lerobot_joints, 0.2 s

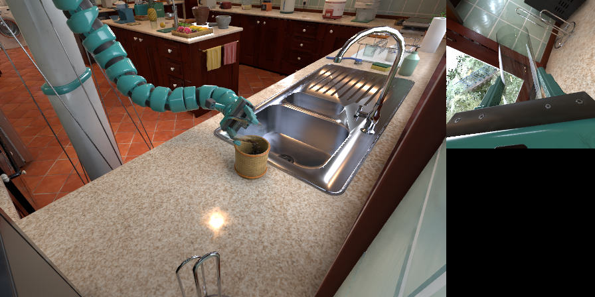R joints -15 8 19 17 -59 -27 -43, 641 -564 1055, 14 -99 8, -60 -15 -79, 65. Torso joints 769. Camera 562 -1084 1397, 3 79 -61, 100 -5 -1
{"j1.pos": -14.5, "j2.pos": 8.2, "j3.pos": 19.1, "j4.pos": 16.7, "j5.pos": -59.3, "j6.pos": -27.2, "j7.pos": -43.0, "grip.pos": 59, "t1.pos": 768.6}

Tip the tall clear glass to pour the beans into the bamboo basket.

{"j1.pos": -16.2, "j2.pos": 8.2, "j3.pos": 19.5, "j4.pos": 15.9, "j5.pos": -61.2, "j6.pos": -27.1, "j7.pos": -42.6, "grip.pos": 49, "t1.pos": 768.7}
